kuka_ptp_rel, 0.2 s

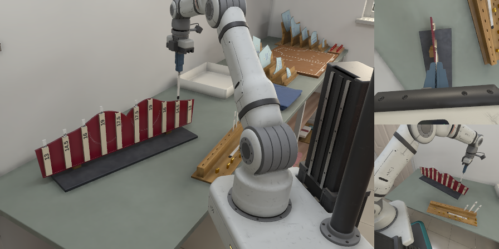R joints 85 42 64 0 74 -112, 117 -663 302, 0 -1 -100, -45 89 -1, 1. Torso joints 532. Base. Camera 461 682 768, -25 -85 -46, -97 26 4

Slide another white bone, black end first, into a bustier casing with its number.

PTP_REL {A1 -0.13, A2 0.68, A3 -0.24, A4 -0.01, A5 -0.43, A6 0.13}
GRIP(0.4)
